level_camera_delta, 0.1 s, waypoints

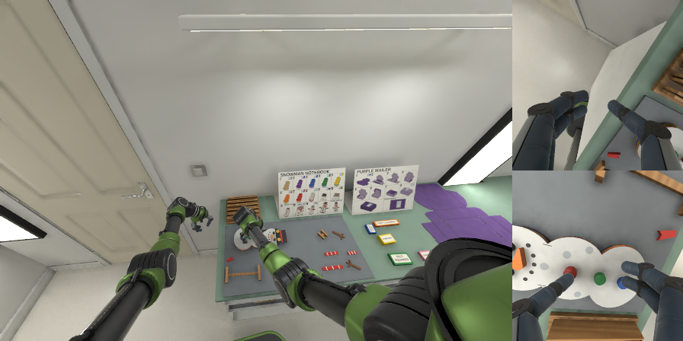R -20 928 462, -12 99 -6, -90 -14 -41, 64, tips 0 -42 140, 12 40 141, -12 40 141. L -292 901 515, 0 100 0, 88 0 47, 28, tips 0 23 145, 12 -22 147, -12 -22 146. Base. Camera 1849, 0 68 73, 100 0 0

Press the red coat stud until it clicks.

R501515497500500500499t500500500i500500500m500500500 L500500500500502500501t500500500i500500500m500499501 B500500500
